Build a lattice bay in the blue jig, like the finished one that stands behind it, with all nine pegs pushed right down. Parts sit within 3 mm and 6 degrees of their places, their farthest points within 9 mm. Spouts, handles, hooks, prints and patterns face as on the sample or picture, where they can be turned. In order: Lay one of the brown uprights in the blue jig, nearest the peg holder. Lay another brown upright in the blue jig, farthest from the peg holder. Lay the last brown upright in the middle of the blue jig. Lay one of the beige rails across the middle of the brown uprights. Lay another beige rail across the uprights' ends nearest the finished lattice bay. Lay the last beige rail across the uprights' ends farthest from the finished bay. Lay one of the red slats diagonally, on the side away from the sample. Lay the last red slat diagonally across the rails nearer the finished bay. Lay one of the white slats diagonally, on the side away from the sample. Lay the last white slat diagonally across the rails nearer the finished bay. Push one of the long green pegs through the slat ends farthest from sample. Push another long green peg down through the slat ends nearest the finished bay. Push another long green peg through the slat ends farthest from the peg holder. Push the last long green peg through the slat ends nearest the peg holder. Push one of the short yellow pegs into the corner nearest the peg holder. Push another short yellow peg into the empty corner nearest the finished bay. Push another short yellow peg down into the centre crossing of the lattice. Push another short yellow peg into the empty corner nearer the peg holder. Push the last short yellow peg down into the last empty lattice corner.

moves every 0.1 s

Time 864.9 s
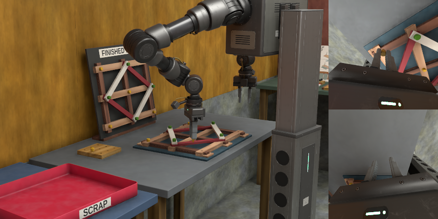C513 R600634883500600500595500468034e617541937 L531645754500600500476500597014e478550720

L525514500e508526508
L512514500e508515499
L503511500e506507494
L499506500e503501495
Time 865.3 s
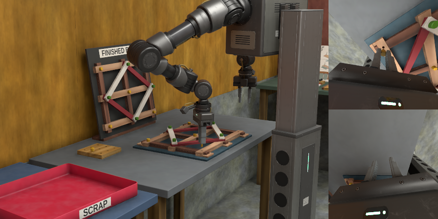C513 R600634883500600500595500468034e617541937 L538650754500600500476500597014e481558721

Le501500497
hold
hold
hold
hold
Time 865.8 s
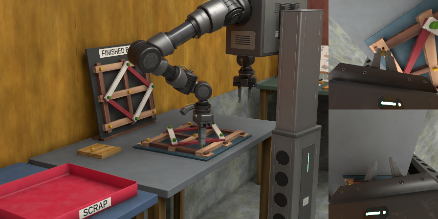C513 R600634883500600500595500468034e617542937 L538651754500600500476500597014e481558721

hold
L501504500
L501508501
L501509501
L500509501
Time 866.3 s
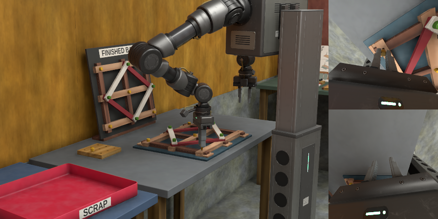C513 R600634883500600500595500468034e617542937 L538653754500600500476500597014e482559720

L500511500
L500512500
L500512500
L500512500
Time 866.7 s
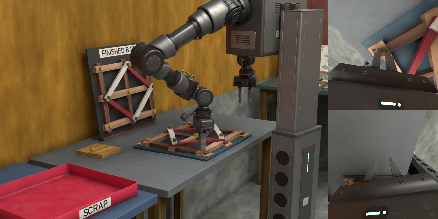C513 R600634883500600500595500468034e617542937 L538657754500600500476500597014e484561719

hold
hold
hold
L500502500
L500500500500500500510
